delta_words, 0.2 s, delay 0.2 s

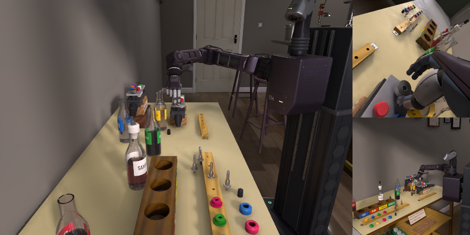R -1 317 1046, 0 100 0, -2 0 -100, 42, tips 13 11 105, 20 66 105, 5 66 105, -8 34 56, -18 33 50. Base. Camera 1245, 0 35 94, 100 1 0

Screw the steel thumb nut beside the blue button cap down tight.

R right 5 up 1 away 9 ccw 8 close 25t502519497i499490499m500491498r500500498l500500498 B500500500
